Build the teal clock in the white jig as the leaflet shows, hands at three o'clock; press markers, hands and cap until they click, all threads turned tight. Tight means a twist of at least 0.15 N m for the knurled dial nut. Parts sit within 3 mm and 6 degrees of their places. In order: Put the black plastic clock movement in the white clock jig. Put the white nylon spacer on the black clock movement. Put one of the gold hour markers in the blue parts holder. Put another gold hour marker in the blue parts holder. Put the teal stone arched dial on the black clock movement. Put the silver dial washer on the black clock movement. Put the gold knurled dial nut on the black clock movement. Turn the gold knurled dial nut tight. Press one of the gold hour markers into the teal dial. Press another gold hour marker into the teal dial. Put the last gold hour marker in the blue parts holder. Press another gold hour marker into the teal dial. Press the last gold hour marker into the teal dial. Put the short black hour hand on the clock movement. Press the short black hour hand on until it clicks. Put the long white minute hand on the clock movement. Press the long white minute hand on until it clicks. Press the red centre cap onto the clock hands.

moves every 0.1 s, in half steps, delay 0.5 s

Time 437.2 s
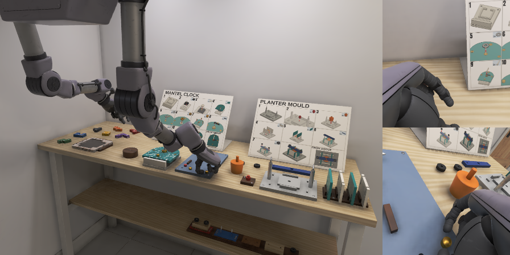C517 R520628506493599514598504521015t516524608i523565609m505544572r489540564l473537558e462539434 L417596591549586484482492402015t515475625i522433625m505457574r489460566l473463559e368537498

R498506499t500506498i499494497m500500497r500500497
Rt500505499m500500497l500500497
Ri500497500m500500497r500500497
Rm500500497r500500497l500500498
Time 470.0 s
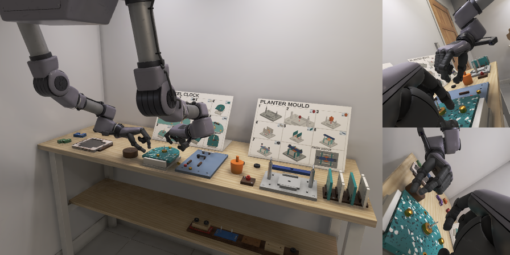C517 R485608532488583554422459547015t515525608i523566610m505543574r489540566l473538560e477538435 L453612534559576474420559489006t515468624i522439625m505456574r489460566l473462559e377537494

R500508496516478481500i500501500r500501500
R500508496516478481500
R502508497515480483500
R502506497511484486500
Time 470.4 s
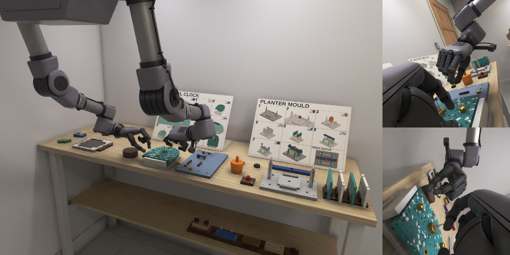C517 R485609531490577563409467526014t516526608i523566609m505543574r489539566l473537560e479537437 L453612534559576474420559489006t515468624i522439625m505456574r489460566l473462559e377537494

R501504498508490491500
R500502500505494496500
hold
hold
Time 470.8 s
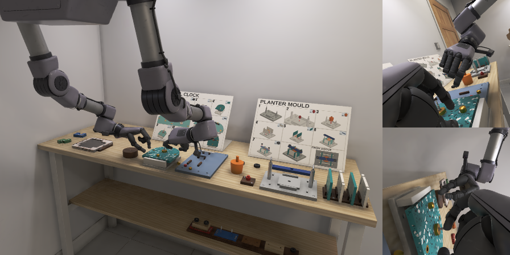C517 R485611530490570570403478508014t516527609i523567610m505543574r489540566l473538560e480537439 L453612534559576474420559489006t515468624i522439625m505456574r489460566l473462559e377537494

hold
R500490500 L500490500
R500480500 L500480500
R499476497 L501476498
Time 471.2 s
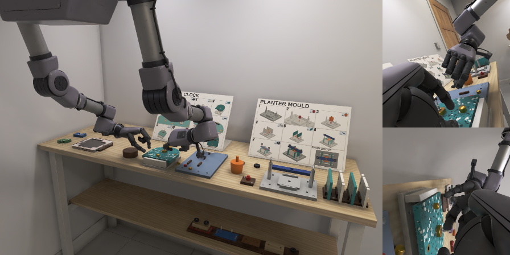C517 R486611530489568573402483502014t516527609i523567610m505543574r489540566l473538560e480537440 L453612534559576474420559489006t515468624i522439625m505456574r489460566l473462559e377537494

R498478499 L501480498
L500486500
R500496500
hold
hold
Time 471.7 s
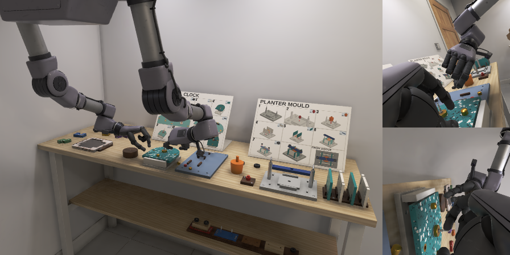C517 R486608530489568572402483502014t516527609i523567610m505543574r489540566l473538560e480537437 L452609534559576474420559489006t515468624i522439625m505456574r489460566l473462559e376537490

hold
Rt499497503i500504506
Rt499487512i501516514
Rt499475515i502529515
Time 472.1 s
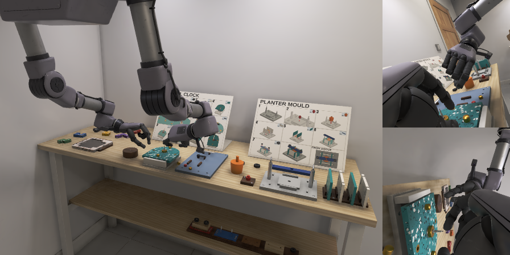C517 R486606530489568572402482502014t516527609i523567610m505543574r489540566l473538560e479537436 L453607534559576474420559489006t515468624i522439625m505456574r489460566l473462559e375537489

Rt500469511i502529509
Rt501475503i502522501
hold
hold
Rt500497500
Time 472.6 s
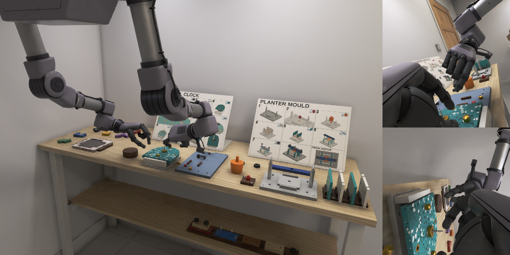C517 R486606530489568572402482502034t515514620i524583624m505543574r489540566l473538560e479537436 L453607534559576474420559489006t515468624i522439625m505456574r489460566l473462559e375537489

Rt500498500
hold
B500501500
B500509500
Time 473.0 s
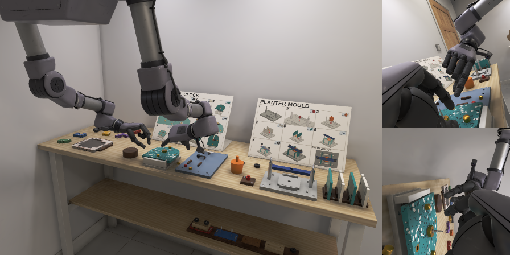C517 R486606530489568572402482502069t515490623i526605625m505543574r489540566l473538560e479537436 L453607534559576474420559489006t515468624i522439625m505456574r489460566l473462559e375537489

R499500502 B500522500
B499531500
B499527500
B500514500
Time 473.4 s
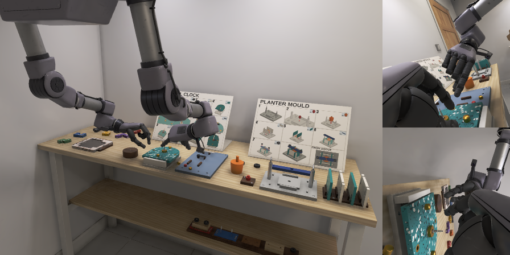C517 R486606530489568572402482502071t515488623i526605625m505543574r489540566l473538560e479537436 L453607534559576474420559489006t515468624i522439625m505456574r489460566l473462559e375537489

hold
hold
hold
hold
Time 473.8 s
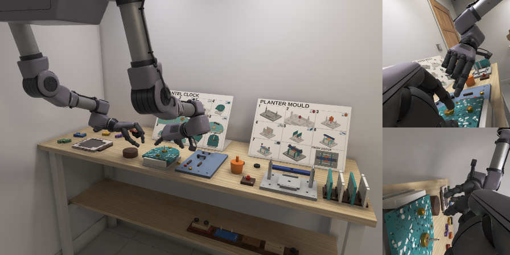C517 R475606534489568572402482502071t515488623i526605625m505543574r489540566l473538560e469537441 L442607538559576474420558489006t515468624i522439625m505456574r489460566l473462559e365537493

hold
R501500498498506503500t500503501i500498501
R504500498495512509500t500506501i500495501
R505500496495518513500t500509501i499492501
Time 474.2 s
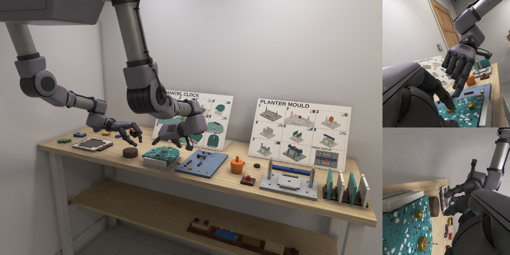C517 R475606534489568572402482502071t515488623i526605625m505543574r489540566l473538560e469537441 L442607538559576474420559489006t515468624i522439625m505456574r489460566l473462559e365537493

R507500497492524516500t499511500i499491500
R508500495490526520500t499511500i499490500
R509500496490528520500t500511500i499490500
R509498496490528520500t500511500i499489500
R508500495489530522500t500511500i499489500
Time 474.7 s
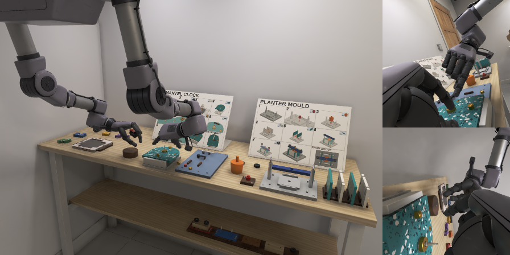C517 R476606534490569571403478508065t515493624i525601626m505543574r489540566l473538560e469537439 L442607538559576474420559489006t515468624i522439625m505456574r489460566l473462559e365537493

R508500495492530521500t500511500i499489500
R509500496492530521500t500510500i499489500
R508500495490528520500t500508500i499489500
R509498496490528520500t500507500i499489500
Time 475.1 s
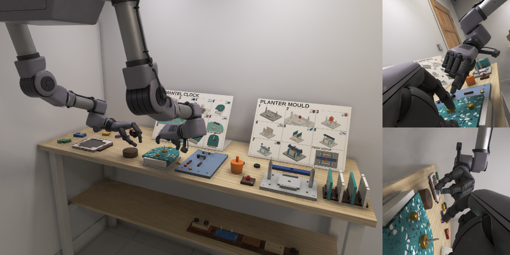C517 R478606533494573568410466529045t515506624i524588626m505543574r489540566l473538560e469537435 L442607538559576474420559489006t515468624i522439625m505456574r489460566l473462559e365537493

R508498495490528520500t500507500i499494500
R509500496490528520500t500503500i500496500
R508500498490530520500t500504500
R509500496490530520500t500503499i499495499m500500499r500500499l500500499
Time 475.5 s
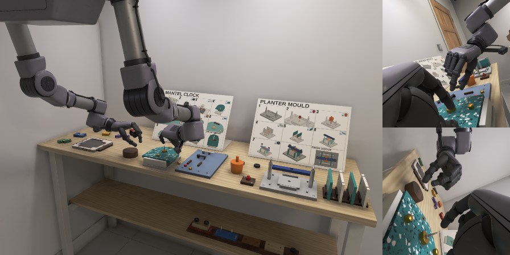C517 R480606532496577563425456550025t515519624i523574626m505543574r489540566l473538560e468537430 L442607538559576474420559489006t515468624i522439625m505456574r489460566l473462559e365537493

R508500495490528520500t500502500i500500499m500500501r500499500
R509500496490528520500i500501500m500500501
R508500498490530520500
R509500496490530520500
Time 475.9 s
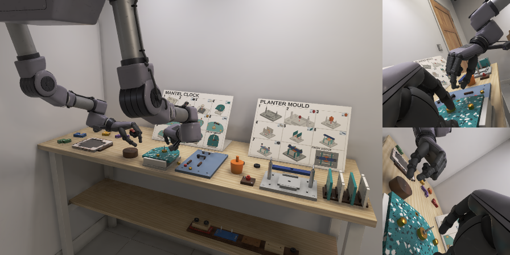C517 R482606531497582557448450570014t515525625i522566626m505543574r489540566l473538560e466537427 L442607538559576474420559489006t515468624i522439625m505456574r489460566l473462559e365537493

R509504496490530520500m500500499r500501500
R509504496490528520500
R509504496490528520500
R509506496490530520500
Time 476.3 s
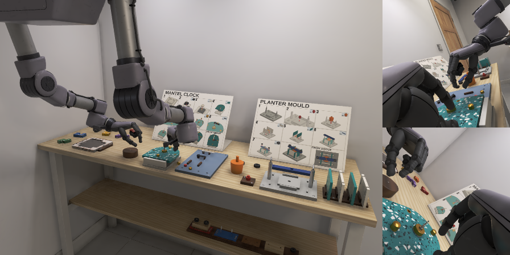C517 R484606530496586552473449582012t515527624i522566626m505543575r489540566l473538559e462537424 L442607538559576474420559489006t515468624i522439625m505456574r489460566l473462559e365537493

R509508496489530522500
R509506496490528520500
R509506496489530519500
R509506496489530519500
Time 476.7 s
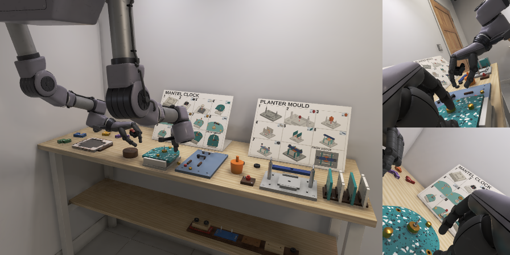C517 R486607529493588547496453588013t515527625i522566626m505543574r489540566l473538559e458537423 L442607538559576474420559489006t515468624i522439625m505456574r489460566l473462559e365537493

R509506496490530520500
R512504496490530520500
R509508496490528520500
R511510497490528520500
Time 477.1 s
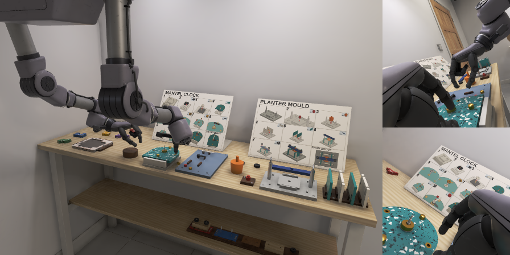C517 R488609528488590542522461589013t515527625i522566626m505543574r489540566l473538559e452537424 L442607538559576474420559489006t515468624i522439625m505456574r489460566l473462559e365537493

R511512497489530522500
R509516496488530521500
R509522496489528519500
R509526496491526518500
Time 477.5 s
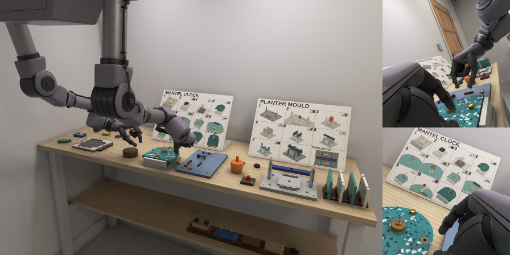C517 R490610527483591539546473584013t515527625i522566626m505543574r489540566l473538559e448537427 L442607538559576474420559489006t515468624i522439625m505456574r489460566l473462559e365537493

R507522497495520513500
R504518498495514509500
R501510498
hold
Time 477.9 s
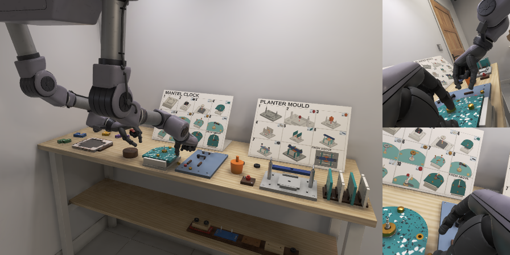C517 R492614526476590535568490572013t515527625i522566626m505543574r489540566l473538559e447538430 L442607538559576474420559489006t515468624i522439625m505456574r489460566l473462559e365537493

hold
hold
R497510505500502500500
R493520508500504500500
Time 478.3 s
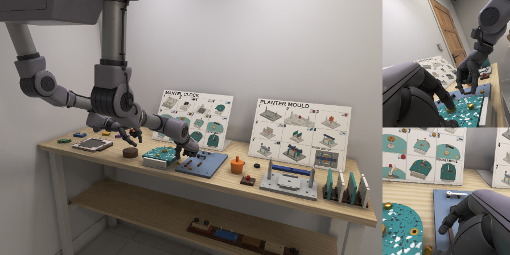C517 R493617525473590535576498565013t515527625i522566626m505543574r489540566l473538559e447538433 L442607538559576474420559489006t515468624i522439625m505456574r489460566l473462559e365537493

R492522509500504500500
R493518508
R494514506500502500500
R494514506
R495514504
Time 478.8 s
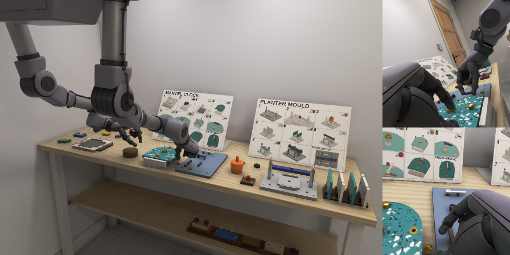C517 R492619526473590535577498564013t515527625i522566626m505543574r489540566l473538559e447538435 L442607538559576474420559489006t515468624i522439625m505456574r489460566l473462559e365537493

R497512505
R498508503
hold
hold
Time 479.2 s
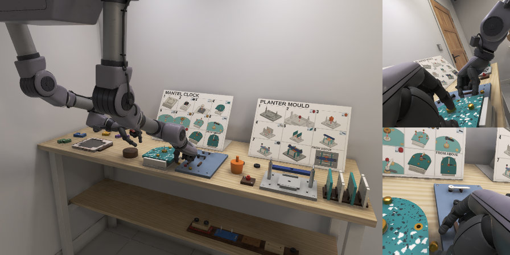C517 R491623528474590536578498563013t515527625i522566626m505543574r489540566l473538559e447538438 L442607538559576474420559489006t515468624i522439625m505456574r489460566l473462559e365537493

hold
R499504502
R499508502
R498510503
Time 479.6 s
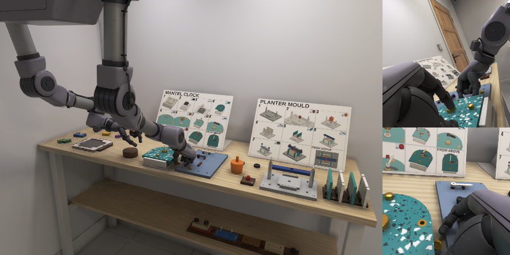C517 R490625528474590536578498563013t515527625i522566626m505543574r489540566l473538559e447538439 L442607538559576474420559489006t515468624i522439625m505456574r489460566l473462559e365537493

R498508503
hold
hold
hold
R500502500
